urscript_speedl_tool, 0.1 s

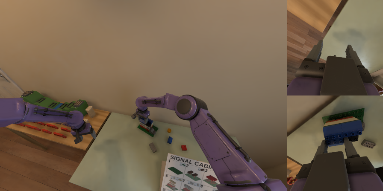R -6 662 460, 0 100 0, 83 0 -55, 52. L -370 627 301, 0 100 0, 98 0 20, 73. Base. Camera 769, 0 65 76, 100 0 0

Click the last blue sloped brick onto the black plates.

speedl(in_tool([-0.001, 0.001, -0.030, 0.00, 0.00, -0.04]), a=5) # right
rq_move(88) # right
speedl(in_tool([0.000, 0.000, 0.000, 0.00, 0.00, 0.00]), a=5) # left
rq_move(56) # left
set_base([0.000, 0.000, 0.00])
